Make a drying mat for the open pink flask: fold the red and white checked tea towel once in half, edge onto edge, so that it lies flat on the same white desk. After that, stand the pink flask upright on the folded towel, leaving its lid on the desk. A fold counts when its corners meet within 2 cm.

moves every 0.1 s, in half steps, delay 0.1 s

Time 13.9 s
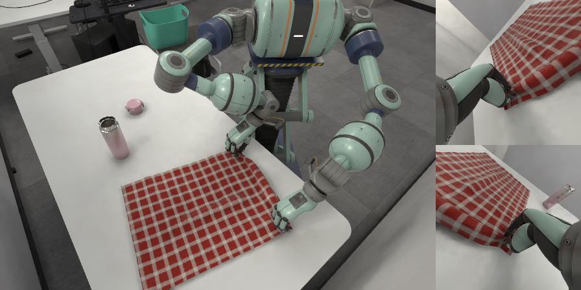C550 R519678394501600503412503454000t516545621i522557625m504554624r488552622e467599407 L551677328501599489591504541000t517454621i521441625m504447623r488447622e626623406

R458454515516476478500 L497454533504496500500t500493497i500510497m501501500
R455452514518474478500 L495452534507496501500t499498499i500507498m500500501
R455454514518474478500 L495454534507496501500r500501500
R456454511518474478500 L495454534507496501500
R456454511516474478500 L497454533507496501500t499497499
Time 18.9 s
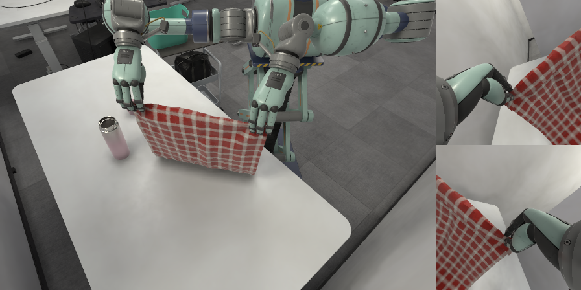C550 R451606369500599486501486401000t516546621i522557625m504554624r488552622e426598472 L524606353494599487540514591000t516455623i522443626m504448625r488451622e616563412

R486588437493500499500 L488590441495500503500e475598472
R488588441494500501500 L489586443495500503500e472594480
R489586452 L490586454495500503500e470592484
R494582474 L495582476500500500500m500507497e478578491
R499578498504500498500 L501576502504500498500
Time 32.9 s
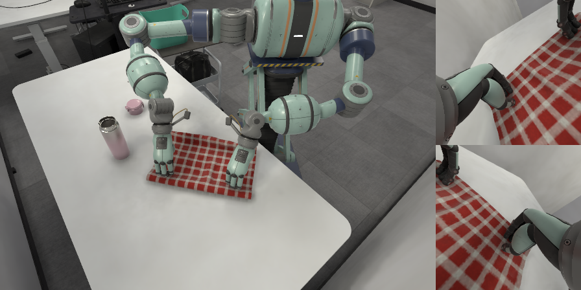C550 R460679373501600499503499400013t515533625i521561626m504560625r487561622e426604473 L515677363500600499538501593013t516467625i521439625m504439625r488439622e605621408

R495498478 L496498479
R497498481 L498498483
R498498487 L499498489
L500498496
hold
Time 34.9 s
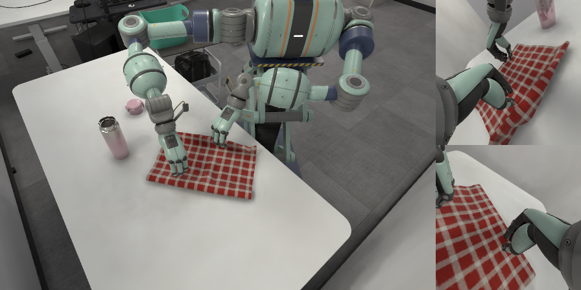C550 R471671370502600499543498410013t515533625i521561626m504560625r487561622e426602468 L504665400504600498563499577013t515467625i521439625m504439625r487439622e600615408

R530502507500472500500 L478510585501514497500e477536516
R531504509500472500500 L483520564502510499500e484550517
R532506511500472500500 L487534545e491556518
R530508514500472500500 L493542526e500560518
R525510514500476500500 L495538507e505560518
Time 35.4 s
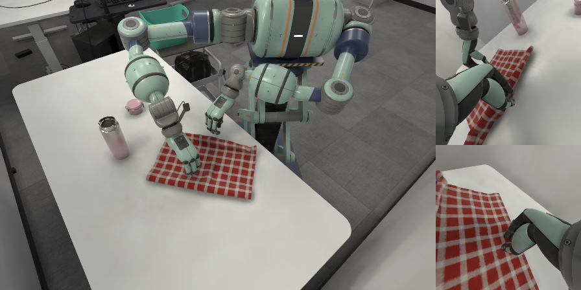C550 R479672372502600499564498423013t515533625i521561626m504560625r487561622e427602464 L499670417505600498571498571013t515467625i521439625m504439625r487439622e593622413

R522512512500482500500 L496530496e506552517
R516510510500490500500 L495518480e509530509
R509510509 L494510470
R506512508 L494506465
R504514504 L494506467
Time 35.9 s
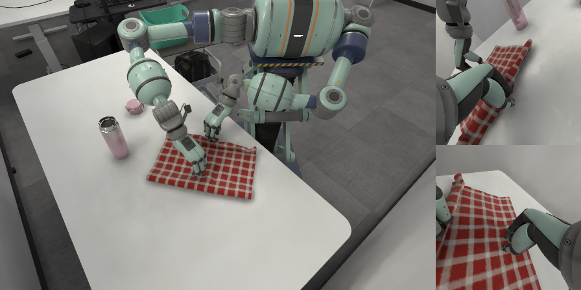C550 R484675374501600499572498431013t515533625i521561626m504560625r487561622e428602461 L497676413505600498570498571013t515467625i521439625m504439625r487439622e593632416

R504514503 L494506471
R502512504 L495508478
R500510504 L497506486
R499506503 L498504492
L499502498
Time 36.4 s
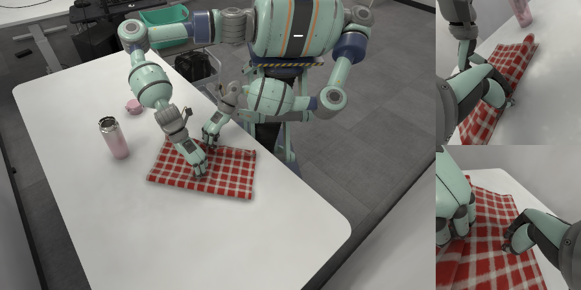C550 R484679374502600499572498431013t515533625i521561626m504560625r487561622e428602460 L496678407505600498570498571013t515467625i521439625m504439625r488439622e593632416

hold
hold
hold
Rt500500499
R502500504 L501500502
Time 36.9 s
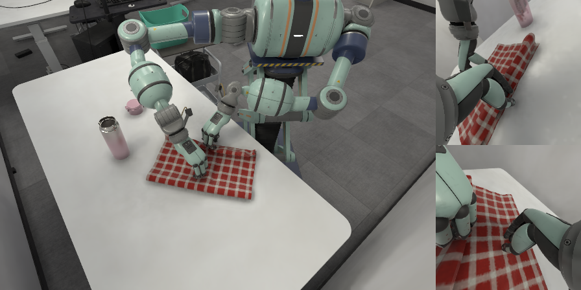C550 R484679374502600499572498431013t515533625i521561626m504560625r487561622e428602460 L496678406505600498570498571013t515467625i521439625m504439625r488439622e593632416

R502504504 L501504502i500501500
R500506504
R499504503m500501500 L501504502
Rt500500501
Li501500500
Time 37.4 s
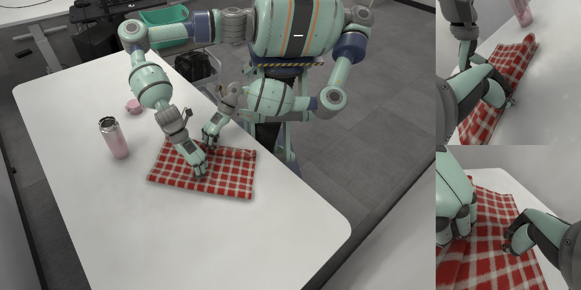C550 R484679374502600499572498431013t515533624i521560625m504560625r487561622e428603460 L496678406504600498571498571012t515467625i521440625m504439625r488439622e593632416

hold
Lm499500500
R499506503t501500500
R500504500 Li500499500
R497504495
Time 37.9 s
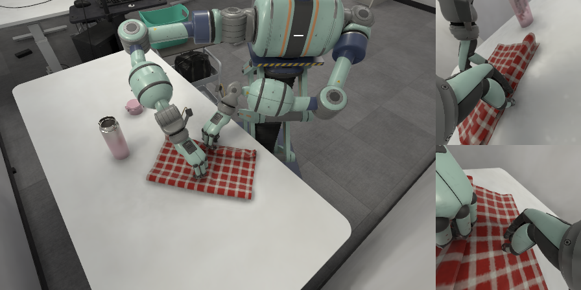C550 R484679374501600499572498431013t515533625i521560625m504561625r487561622e428602460 L496678406504600498570499571012t515467625i521440625m504439625r488439622e593633416

R496502488 L501504502501502497500
R496502484499498498500
R497502481t498501500
R496502479 Lm501500500
R495502480t496501500
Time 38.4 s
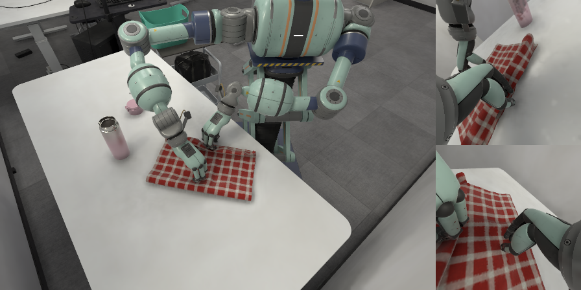C550 R484679371502600499573498432014t518532625i521560626m504561625r487561622e429602457 L496678406505600498571498570012t515467625i521439625m503439625r488439622e593632416

R494502483
R496502488t496501499 Li499499500
Rt496501499
Li499499501
Li500499501
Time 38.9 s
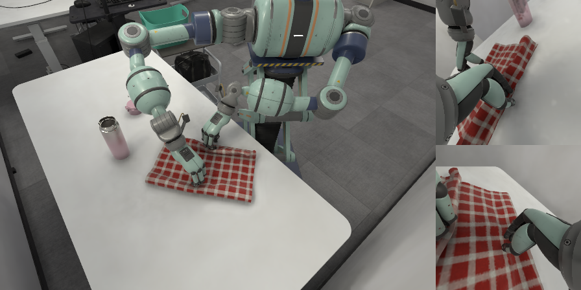C550 R483679367502600499573498432012t515533624i521560626m504561625r487561622e430602454 L496678406505600498571498570012t515467625i521439625m504439625r488439622e593632416

Rt498500500 L501502502
hold
hold
R499500498t499499500
R498500492 Li501499500
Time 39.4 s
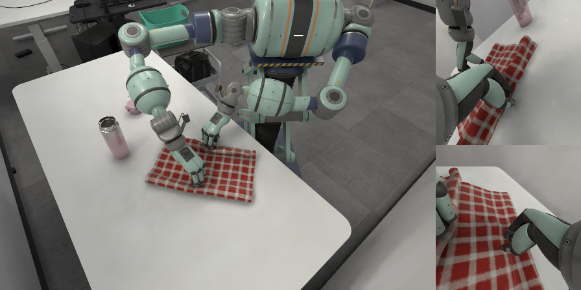C550 R483679367502600499573498432012t514533624i521560626m504561625r487561622e430602454 L496678406505600498571498570012t515467625i521439625m504439625r488439622e593632416

R497502486
R495502482499500503500
R495502480t499500500
R495502478
R496502479
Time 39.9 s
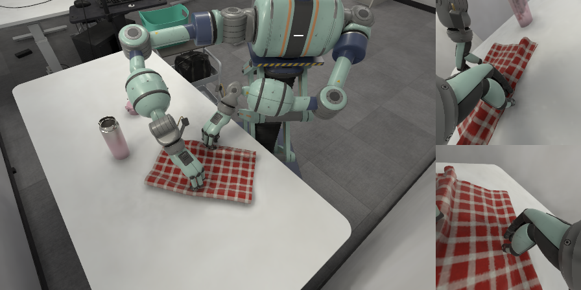C550 R482679363501600499573498432013t515532624i521560625m504561625r487561622e431602451 L496678406505600498571498570013t515467625i521439625m504439625r488439622e593632416

R497500481 L500504504i500499501
R495500487i500501500
hold
hold
Rt499501501 L499504503499500498500
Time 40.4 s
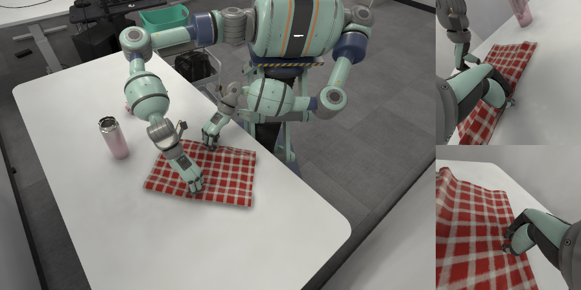C550 R481679359501600499573498432014t515532624i521561625m504561625r487561622e432603448 L496678406505600498571498570012t515467625i521439626m504439625r488439622e593632416

R501502502 Li500499500
hold
R501500502 L501502502
R499494503t499501499 L501496502
R497484504 L504486503
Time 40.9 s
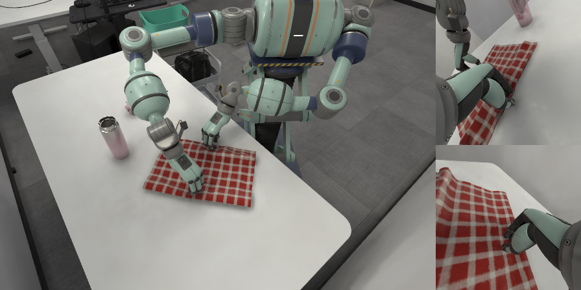C550 R481679359501600499573499432014t515533625i521561625m504561625r487561622e432603448 L496678406506600497571498570013t515467625i521439625m504439625r488439622e593632416

R492468506t500500499 L505474502
R483450511t501497500i500502500m500502500r500502500 L513462500
R470434520500502500500t501494500i500505500m500505500r500506500 L523456497i500501500
R457426526t501491500i500508500m500508500r500509500 L534454496
R444420531t500489500i500510500m500510500r500510500 L544454494e545478475
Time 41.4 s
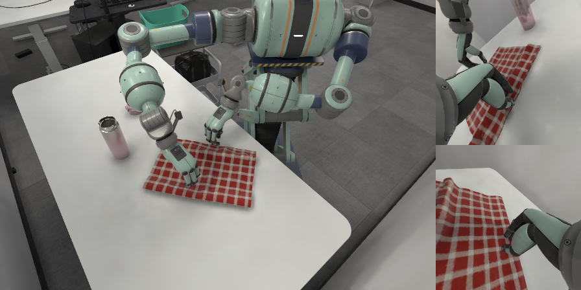C550 R477668361501600499572498431019t515530624i521564625m504564625r487565622e430601453 L500670406506600497571498570013t515467625i521439626m504439625r488439622e595630414

R437416534t500488500i500511500m500511500r500511500 L549456491e554460468
R433414536501502502500t500488500i500511500m500512500r500511500 L551454490500500500500e558450468
R432414534t500488500i500511500m500512500r500511500 L552454492e557442471
R432416534t500488500i500511500m500511500r500511500 L552456492e560450476
R431420537502502499500t500489500i500512500m500511500r500511500 L552458492e560456481
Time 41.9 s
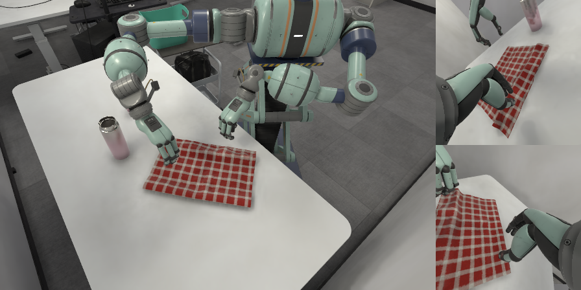C550 R460647369500600499572499430054t515512624i521581626m504582625r487582622e426600467 L513659403505600497571498570012t515467625i521439626m504439625r488439622e607618407

R430428538t500489500i500512500m500511500r500512500 L552460492e557452485
R426444540503502501500t500489500i500511500m500511500r500511500 L556464492e565458487
R423462539501502502500t500491500i500508500m500508500r500508500 L558470491e563476493
R420476541 L561474492e570490496
R416488542 L565480492
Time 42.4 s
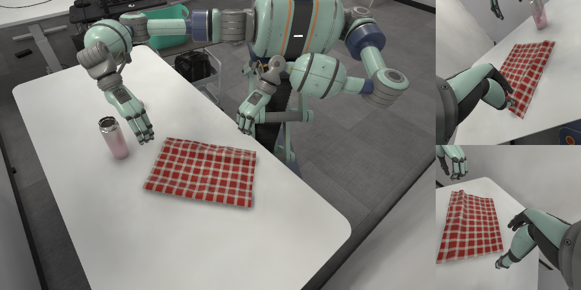C550 R441632379500600499570499429086t515496625i521598626m504597625r487598622e425601475 L527650400505600497571498570012t515467625i521439626m504439625r488439622e621607403

R417494544503502501500 L565480492
R417498544 L565482492
R421496542 L562482493
R430496538500502500500 L554484495
R442496532 L543488496e547514510
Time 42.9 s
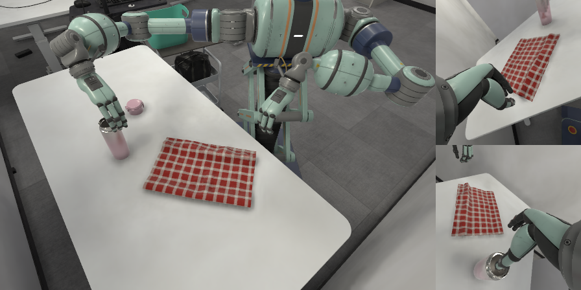C550 R419630389500600500570500428088t515495624i521598626m504598625r487598622e425602481 L544645398505600497571498570012t515467625i521439626m504439625r488439622e638605404

R460498523 L529492496e538520508
R477498512 L518494500e525510505
L507498501e513504503
L501498502e505508502
R499498503 Le505510502
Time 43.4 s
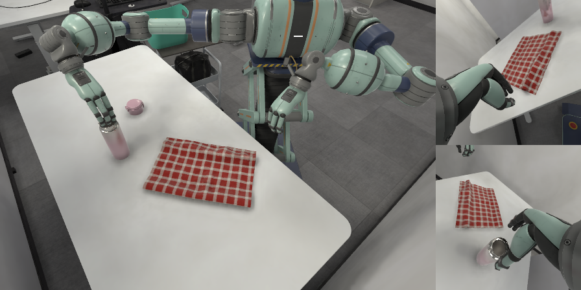C550 R412630393500600500569500428088t515495624i521598626m504598625r487598622e425603481 L550644396505600497571498570012t515467625i521439626m504439625r488439622e645606405

Re502494477
hold
hold
hold
hold
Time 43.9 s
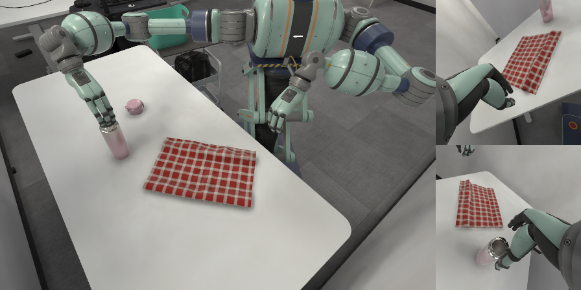C550 R412630393500600500569500428088t515495624i521598626m504598625r487598622e425603481 L550644396506600497571498570012t515467625i521439626m504439625r488439622e645606405

R502512504
R501526502
R498544501
R498554501
R499560503
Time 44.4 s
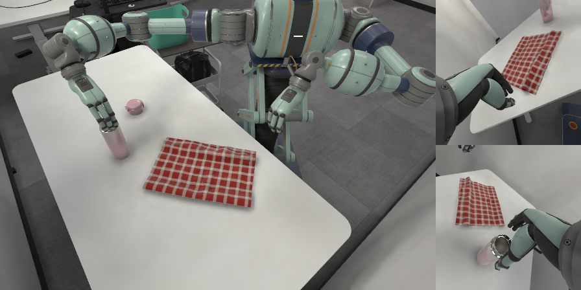C550 R411637393500600500569500428088t515495624i521598626m504598625r487598622e425603482 L550644396506600497571498570012t515467625i521439626m504439625r488439622e645606405

R499556503t500501500i500499500m500499500r500499500
R499540503t500505500i500496500m500495500r500496500
R501522502t500508500i500492500m500492500r500492500
R501508502t500510500i500490500m500489500r500490500
Rt500511500i500490500m500489500r500489500
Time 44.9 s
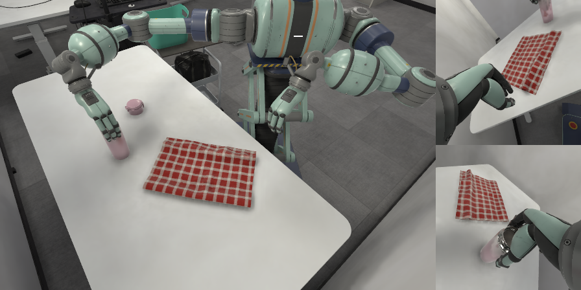C550 R411648393500600500569500428076t515501625i521592626m504592625r487593622e425604484 L550644396506600497571498570012t515467625i521439626m504439625r488439622e645606405

Rt500511500i500490500m500489500r500489500
Rt500510500i500489500m500489500r500489500
Rt500510500i500489500m500500499r500489500
Rt500505499i500499499m500499499r500498500
Rt501519498i500494499m500496499
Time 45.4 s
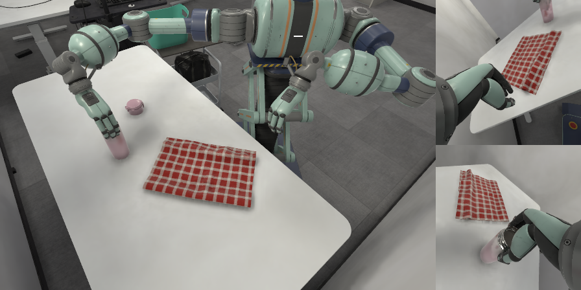C550 R411648393500600500569500428057t515510625i521581626m504582625r487576622e425604484 L550644396506600497571498570012t515467625i521439626m504439625r488439622e645606405

Rt502531494i499486498m500491498
Rt502532494i499482498m500489498
Rt502533493i499479497m501486498r500499500
Rm501485498r500497500
hold
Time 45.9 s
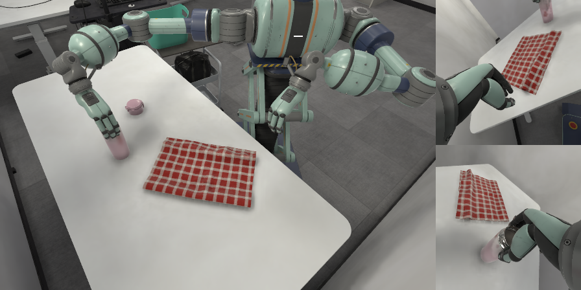C550 R411648393500600500569500428055t515513625i521582625m504582625r487578622e425604484 L550644396506600497571498570012t515467625i521439626m504439625r488439622e645606405

Rt502533492
hold
R501496502
R501490502
R504480503
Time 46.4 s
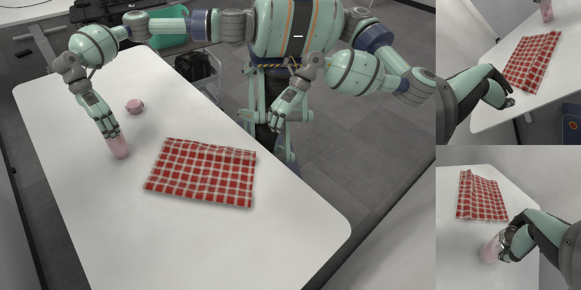C550 R411648393500600500569500428054t515513625i521582625m504582626r487576622e425604484 L550644396506600497571498570012t515467625i521439626m504439625r488439622e645606405

R509464500
R515452499
R531446495
R549452491
R569466485e500500478 Le504506503
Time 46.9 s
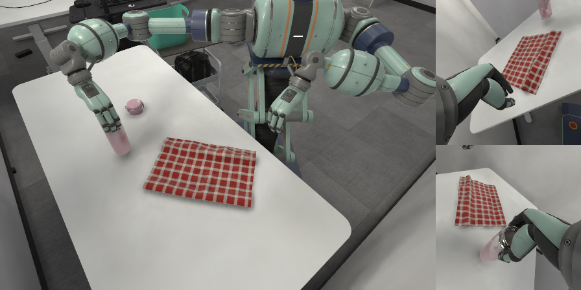C550 R416639392500600500569500428054t515513625i521582625m504582626r487576622e425603484 L549644396506600497571498570012t515467625i521439626m504439625r488439622e645606405

R584480480
R596488476
R603494477500500500500
R605496476
R605496476
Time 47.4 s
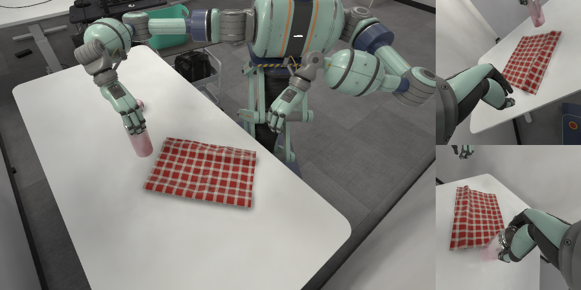C550 R439635385500600500569501428054t515513625i521582625m504582626r487576622e425604483 L550644396506600497571498570012t515467625i521439626m504439625r488439622e645606405

R603496477
R605496476
R605496476
R600498476
R590504479
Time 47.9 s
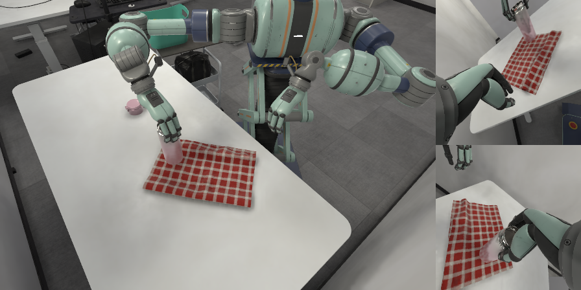C550 R466636378500600501569501428054t515513625i521582625m504582626r487576622e425601475 L550644396506600497571498570012t515467625i521439626m504439625r488439622e645606405

R580510482
R562520489
R546528493
R527534495
R517534498
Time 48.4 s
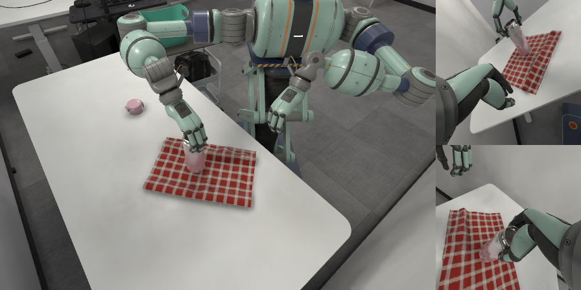C550 R483641374500600501569501428054t515513625i521582625m504582626r487576622e427599465 L550644396506600497571498570012t515467625i521439626m504439625r488439622e645606405

R507528501e509496473
R504518503e508496476
R501508502e507496479
R502504504e506500477
Re506498477
